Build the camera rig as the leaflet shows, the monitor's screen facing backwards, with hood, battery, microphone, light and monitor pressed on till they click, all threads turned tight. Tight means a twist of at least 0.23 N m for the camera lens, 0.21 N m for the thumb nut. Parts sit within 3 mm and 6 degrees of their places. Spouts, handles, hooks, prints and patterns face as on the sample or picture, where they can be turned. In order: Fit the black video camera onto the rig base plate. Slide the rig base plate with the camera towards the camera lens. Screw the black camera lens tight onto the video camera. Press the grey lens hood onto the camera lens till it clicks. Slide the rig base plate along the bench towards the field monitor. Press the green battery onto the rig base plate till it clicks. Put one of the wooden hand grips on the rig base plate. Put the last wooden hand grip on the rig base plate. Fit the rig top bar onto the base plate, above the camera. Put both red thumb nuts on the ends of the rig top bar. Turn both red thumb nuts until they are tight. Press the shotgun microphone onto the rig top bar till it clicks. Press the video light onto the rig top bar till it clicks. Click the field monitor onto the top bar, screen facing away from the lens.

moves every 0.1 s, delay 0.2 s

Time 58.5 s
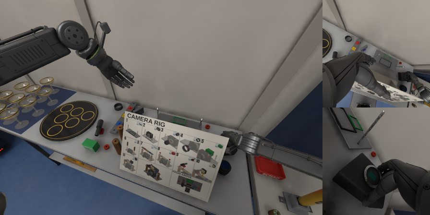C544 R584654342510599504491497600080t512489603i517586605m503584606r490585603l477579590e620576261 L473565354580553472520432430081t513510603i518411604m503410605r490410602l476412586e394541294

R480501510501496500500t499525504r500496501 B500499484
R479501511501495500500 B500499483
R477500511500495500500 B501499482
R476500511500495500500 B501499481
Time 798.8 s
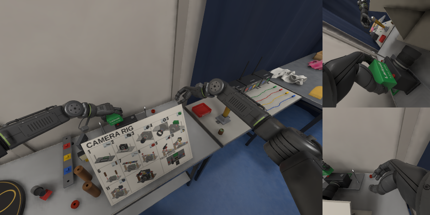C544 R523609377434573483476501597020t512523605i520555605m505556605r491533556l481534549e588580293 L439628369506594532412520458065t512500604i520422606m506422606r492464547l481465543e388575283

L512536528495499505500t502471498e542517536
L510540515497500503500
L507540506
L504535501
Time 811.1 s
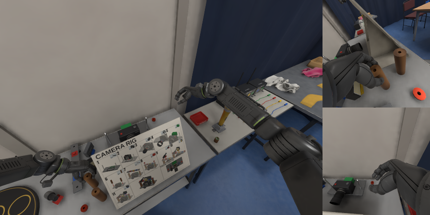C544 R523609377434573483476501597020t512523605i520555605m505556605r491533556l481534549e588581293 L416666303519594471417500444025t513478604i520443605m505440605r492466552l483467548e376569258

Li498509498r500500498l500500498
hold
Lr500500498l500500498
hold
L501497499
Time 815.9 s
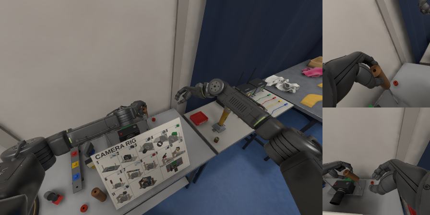C544 R523609377434573483476501597020t512523605i520555605m505556605r491533556l481534549e588580293 L477631379528589535501536407024t513479604i520443605m505440605r491466548l482466544e407591294

L500495518478500500500
L500496517480500500500
L501497513482500499500e520481521
L501499508488500499500
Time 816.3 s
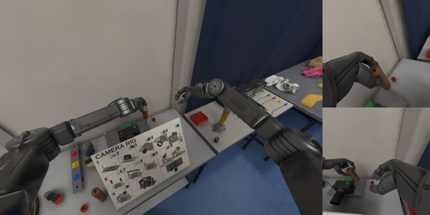C544 R523609377434573483476501597020t512523605i520555605m505556605r491533556l481534549e588580292 L477630384528595514502514401024t513479604i520443605m505440605r491466548l482466544e412584301

L500500503
L500501500
Lt500482494m499512495r500499499l500499499
L500500498
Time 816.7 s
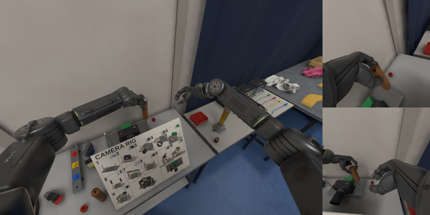C544 R523609376434573483476501597020t512523605i520555605m505556605r491533556l481534549e588581292 L477630386529596504502503400024t513479604i520443605m505440605r491466548l482466544e415582304

hold
hold
hold
L500508499500500501500
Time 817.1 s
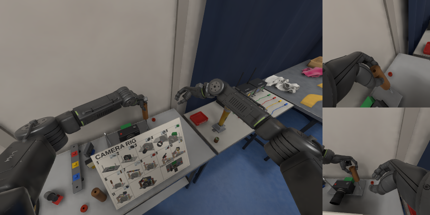C544 R523609376434573483476501597020t512523605i520555605m505556605r491533556l481534549e588581292 L477631386529596503502503400024t513479604i520444605m504441605r491465547l482465543e415582304

L500519499
L501530499500500502500
L501536499
L501542498
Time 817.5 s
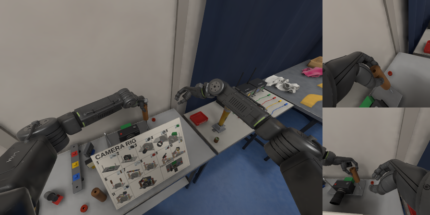C544 R523609377434573483476501597020t512523605i520555605m505556605r491533556l481534549e588581292 L477636387528596503502503400024t513479604i520444605m504441605r491465547l482465543e416584304

L500545498
L500545498
L499541498t499481495r500499500
L500534498e517511501
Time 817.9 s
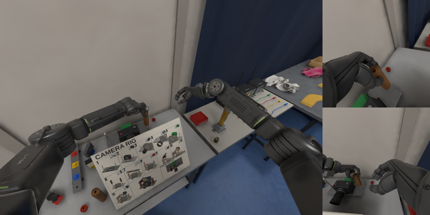C544 R523609376434573483476501597020t512523605i520555605m505556605r491533556l481534549e588580292 L477650387528596503502503400024t513479604i520444605m504441605r491465547l482465543e421590303

L500527498
L500521499
L499517499
L500511498
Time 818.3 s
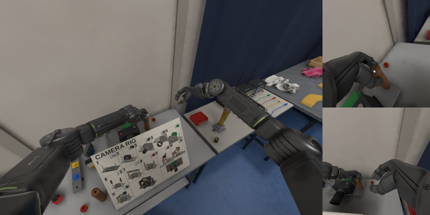C544 R523609376434573483476501597020t512523605i520555605m505556605r491533556l481534549e588581292 L477660386528596503501503400024t512479604i520444605m504441605r492464547l482465543e425593302

hold
hold
hold
Lt500485496i499506498m501509497
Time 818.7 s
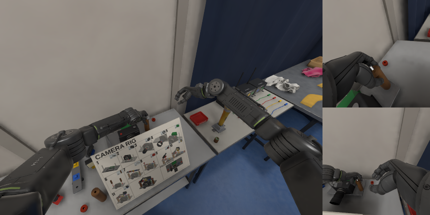C544 R523609377434573483476501597020t512523605i520555605m505556605r491533556l481534549e588581292 L477663387527596503502503400024t512479604i520444605m505441605r492464547l482465543e426594302

L500501499t500495499i500502499m500503499
Lt500501500i500499500m500499500
Lt500501500i500499500
Lt500502500i500498500m500498500
Lt500502500i500498500m500498500
Lt500506500i500494500m500495500r500501501l500500501
L500498498t500511500i500489500m500489500r500502503l501502502
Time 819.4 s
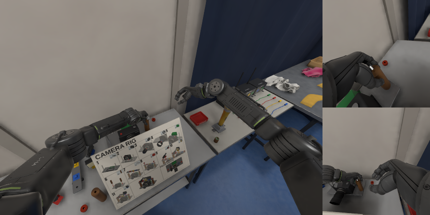C544 R523609377434573483476501597020t512523605i520555605m505556605r491533556l481534549e588581292 L477663387527596503502503400029t513482604i520442605m504439605r492464547l482465543e427594302

Lt500510500i500489500r500501505l500502504
Lm501495500l500501503
Lr500500502l500500502
L500495499r500500502l501500501
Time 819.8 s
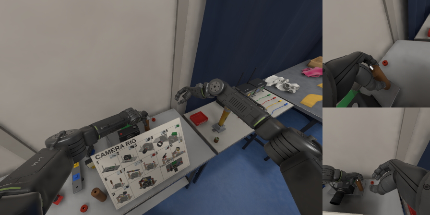C544 R523609377434573483476501597020t512523605i520555605m505556605r491533556l481534549e588581292 L477663387527596503502503400049t512492605i520431605m504428605r492466551l482467546e427594302

L500483498i500499500l500500501
L499470498r500500502l500500501
L494459497500501498500r500500502l500500501
L486458496499501494500l500500501
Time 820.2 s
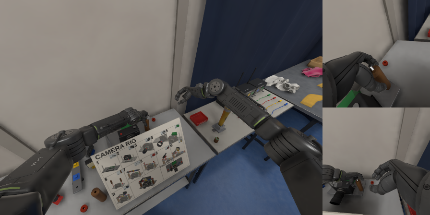C544 R523609376434573483476501597020t512523605i520555605m505556605r491533556l481534549e588581292 L477660386527596503502503400052t512493604i520429605m505429605r492466553l482467547e424593302

L469470493498502488500l500500501
L452485488498502482500r500500501l500500501
L439495481500502478500l501500501
L433498474504501477500l501500501
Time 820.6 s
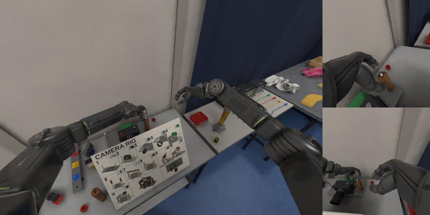C544 R523609377434573483476501597020t512523605i520555605m505556605r491533556l481534549e588581292 L472649385534594502500502400052t512493604i520429605m505429605r492466555l482467549e413589299

L433498466510500479500
L436498459516499483500
L442497453520498487500
L447497449521499491500
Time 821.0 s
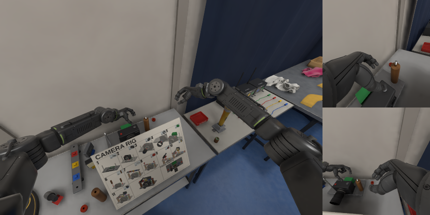C544 R523609376434573483476501597020t512523605i520555605m505556605r491533556l481534549e588581292 L451649376558581507499509400052t512493604i520429605m505429605r492466555l482467550e397589285

L452496443519501494500
L456496438516505498500e489529420
L463497433512510501500e489514428
L471497429507515504500
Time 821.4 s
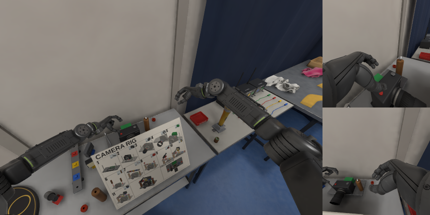C544 R523609377434573483476501597020t512523605i520555605m505556605r491533556l481534549e588581293 L437648362564574521501527404052t512493604i520429605m505429605r492466555l482467550e389597260

L479498428503519506500
L486498428499522507500
L492498430496523509500
L496498432494524510500e481464477
